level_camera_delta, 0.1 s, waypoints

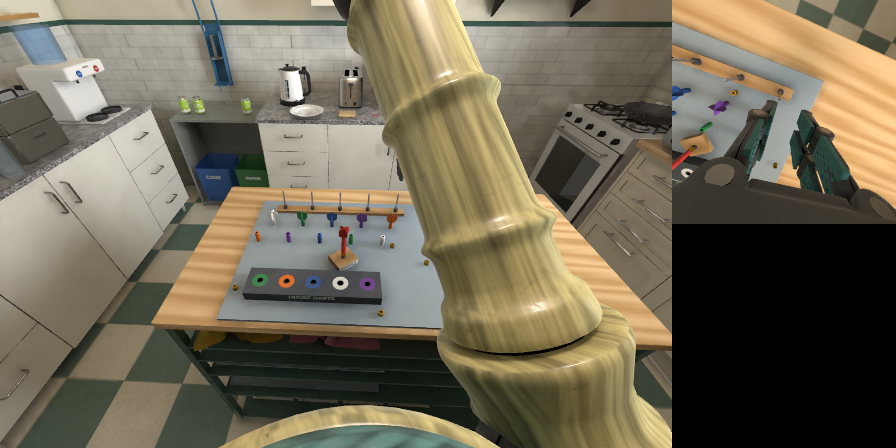R 227 448 766, 0 100 -2, 100 0 1, 30. Base. Head -23 41. Camera 635, 0 66 75, 100 0 0

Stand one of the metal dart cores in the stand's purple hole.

R504514529501508500500 B500500500 E502501
